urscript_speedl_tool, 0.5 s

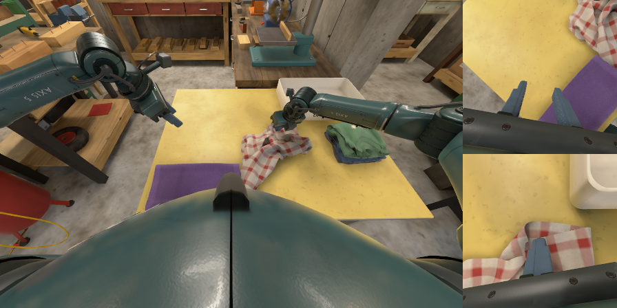R 201 486 487, -8 93 37, 97 -1 23, 0. L -170 316 364, 28 91 31, 50 14 -86, 44. Base. Head 0 54. Camera 1323, 0 81 58, 100 0 0

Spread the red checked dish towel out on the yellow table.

speedl(in_tool([0.000, -0.011, -0.059, 0.09, -0.18, 0.02]), a=5) # right
rq_move(190) # right
speedl(in_tool([0.000, 0.000, 0.000, 0.00, 0.00, 0.00]), a=5) # left
rq_move(153) # left
set_base([0.000, 0.000, 0.000])
set_head([0.00, 0.00])
